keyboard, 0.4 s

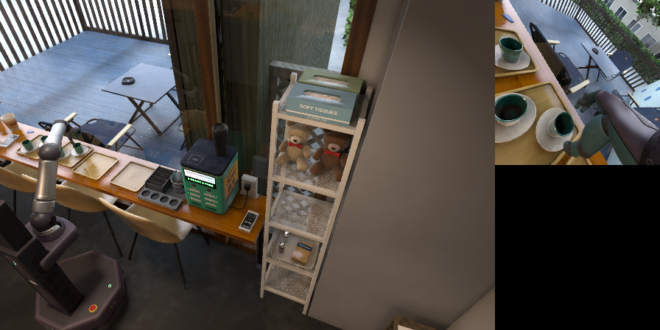R -1163 1357 1691, 0 100 0, -12 0 99, 66, tips 15 6 124, 24 87 125, 6 87 125, -10 40 66, -21 39 59. Base. Camera 1474, 0 68 73, 100 0 0

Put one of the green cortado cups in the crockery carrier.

> a3 f14 w2
